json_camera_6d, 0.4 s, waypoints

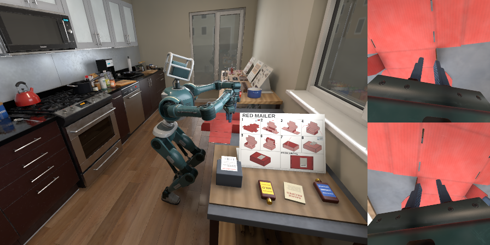R 344 -23 1319, 14 86 50, -15 -48 86, 36. L 428 -104 1482, 0 95 31, 58 -26 78, 26. Base. Camera 648, -6 -91 -42
{"right": {"position": [0.344, -0.023, 1.319], "rotation": [-0.978, 0.199, -0.065, -0.155, -0.478, 0.865], "gripper": 0.036}, "left": {"position": [0.428, -0.104, 1.482], "rotation": [-0.817, -0.182, 0.547, 0.576, -0.257, 0.776], "gripper": 0.026}, "base": [0.000, 0.000, 0.000]}

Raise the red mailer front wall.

{"right": {"position": [0.287, -0.037, 1.356], "rotation": [-0.810, 0.407, -0.423, -0.552, -0.282, 0.785], "gripper": 0.065}, "left": {"position": [0.400, -0.102, 1.482], "rotation": [-0.491, -0.313, 0.813, 0.871, -0.177, 0.458], "gripper": 0.047}, "base": [0.000, 0.000, 0.000]}
